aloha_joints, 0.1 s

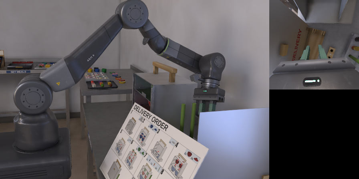R joints -2 58 56 -19 83 -12, 664 -110 985, -24 -33 -91, -36 91 -23, 29. Torso joints 508. Base. Camera 169 -844 1306, 27 93 -24, 96 -27 3
[-0.038, 1.005, 0.976, -0.327, 1.440, -0.207, 0.27, 0.508, 0.000, 0.000, 0.000]

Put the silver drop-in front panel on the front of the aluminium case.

[-0.062, 1.007, 1.016, -0.485, 1.407, -0.362, 0.27, 0.508, 0.000, 0.000, 0.000]
